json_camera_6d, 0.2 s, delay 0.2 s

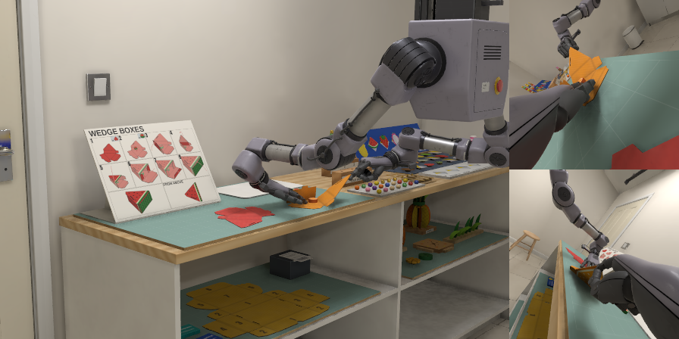R 365 58 2317, -51 86 -8, -76 -49 -43, 0, tips 33 78 94, 26 110 121, 5 40 64, -11 37 59, -27 36 54. L 79 148 2212, 4 93 37, -84 24 -49, 30, tips 56 -104 74, 30 -143 97, 5 -153 102, -20 -147 93, -44 -122 85. Base. Camera 1297, 0 -99 -17
{"right": {"position": [0.365, 0.058, 2.317], "rotation": [0.409, 0.156, -0.899, -0.756, -0.494, -0.430], "gripper": 0.000, "thumb": [0.033, 0.078, 0.094], "index": [0.026, 0.110, 0.121], "middle": [0.005, 0.040, 0.064], "ring": [-0.011, 0.037, 0.059], "little": [-0.027, 0.036, 0.054]}, "left": {"position": [0.079, 0.148, 2.212], "rotation": [0.542, 0.293, -0.788, -0.839, 0.237, -0.489], "gripper": 0.030, "thumb": [0.056, -0.104, 0.074], "index": [0.030, -0.143, 0.097], "middle": [0.005, -0.153, 0.102], "ring": [-0.020, -0.147, 0.093], "little": [-0.044, -0.122, 0.085]}, "base": [0.000, 0.000, 0.000]}

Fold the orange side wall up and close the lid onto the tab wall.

{"right": {"position": [0.319, 0.032, 2.302], "rotation": [0.409, 0.154, -0.899, -0.705, -0.572, -0.419], "gripper": 0.000, "thumb": [0.033, 0.078, 0.095], "index": [0.027, 0.110, 0.122], "middle": [0.005, 0.040, 0.064], "ring": [-0.011, 0.037, 0.059], "little": [-0.027, 0.036, 0.055]}, "left": {"position": [0.078, 0.157, 2.210], "rotation": [0.538, 0.291, -0.791, -0.843, 0.188, -0.504], "gripper": 0.014, "thumb": [0.056, -0.104, 0.074], "index": [0.028, -0.130, 0.109], "middle": [0.005, -0.147, 0.108], "ring": [-0.020, -0.145, 0.097], "little": [-0.044, -0.122, 0.084]}, "base": [0.000, 0.000, 0.000]}
